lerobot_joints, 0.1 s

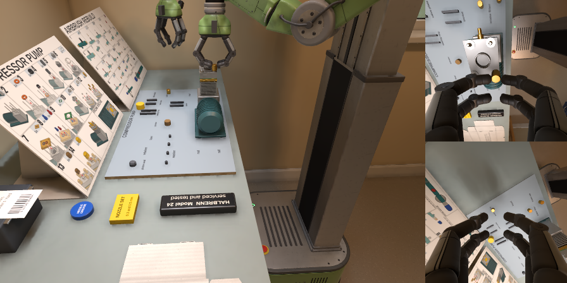R joints 8 -16 73 52 125 141 -33, 492 -255 1010, 0 0 -100, -87 49 0, 26, tips 18 -21 147, 18 21 147, -18 21 147, -18 -21 147. L joints -40 -30 66 78 98 165 136, 343 14 999, 1 13 -99, -100 9 0, 13, tips 18 15 131, 18 -15 131, -18 -15 131, -18 15 131. Torso joints 831. Base. Camera 389 846 1278, -4 -83 -55, -100 5 0
{"right_j1.pos": 7.9, "right_j2.pos": -15.8, "right_j3.pos": 72.8, "right_j4.pos": 52.5, "right_j5.pos": 125.1, "right_j6.pos": 141.2, "right_j7.pos": -33.2, "right_grip.pos": 21, "right_thumb_x.pos": 18.5, "right_thumb_y.pos": -21.1, "right_thumb_z.pos": 146.9, "right_index_x.pos": 18.4, "right_index_y.pos": 21.2, "right_index_z.pos": 146.9, "right_middle_x.pos": -18.4, "right_middle_y.pos": 21.2, "right_middle_z.pos": 146.5, "right_ring_x.pos": -18.4, "right_ring_y.pos": -20.9, "right_ring_z.pos": 146.5, "left_j1.pos": -39.7, "left_j2.pos": -30.2, "left_j3.pos": 66.1, "left_j4.pos": 78.5, "left_j5.pos": 98.1, "left_j6.pos": 164.9, "left_j7.pos": 136.5, "left_grip.pos": 11, "left_thumb_x.pos": 18.4, "left_thumb_y.pos": 14.6, "left_thumb_z.pos": 130.6, "left_index_x.pos": 18.4, "left_index_y.pos": -14.7, "left_index_z.pos": 130.8, "left_middle_x.pos": -18.4, "left_middle_y.pos": -14.8, "left_middle_z.pos": 130.9, "left_ring_x.pos": -18.4, "left_ring_y.pos": 14.6, "left_ring_z.pos": 130.7, "t1.pos": 830.8, "forward.pos": 0.0, "left.pos": 0.0, "turn_left.pos": 0.0}

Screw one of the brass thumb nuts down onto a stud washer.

{"right_j1.pos": 7.9, "right_j2.pos": -15.7, "right_j3.pos": 72.8, "right_j4.pos": 52.5, "right_j5.pos": 125.1, "right_j6.pos": 141.2, "right_j7.pos": -33.2, "right_grip.pos": 21, "right_thumb_x.pos": 18.5, "right_thumb_y.pos": -20.7, "right_thumb_z.pos": 146.2, "right_index_x.pos": 18.4, "right_index_y.pos": 22.0, "right_index_z.pos": 146.7, "right_middle_x.pos": -18.4, "right_middle_y.pos": 21.5, "right_middle_z.pos": 146.4, "right_ring_x.pos": -18.4, "right_ring_y.pos": -20.7, "right_ring_z.pos": 146.3, "left_j1.pos": -39.4, "left_j2.pos": -30.7, "left_j3.pos": 67.8, "left_j4.pos": 76.5, "left_j5.pos": 98.7, "left_j6.pos": 165.0, "left_j7.pos": 144.0, "left_grip.pos": 11, "left_thumb_x.pos": 18.4, "left_thumb_y.pos": 14.5, "left_thumb_z.pos": 130.6, "left_index_x.pos": 18.4, "left_index_y.pos": -14.6, "left_index_z.pos": 130.9, "left_middle_x.pos": -18.4, "left_middle_y.pos": -14.9, "left_middle_z.pos": 130.8, "left_ring_x.pos": -18.4, "left_ring_y.pos": 14.7, "left_ring_z.pos": 130.6, "t1.pos": 830.7, "forward.pos": 0.0, "left.pos": 0.0, "turn_left.pos": 0.0}
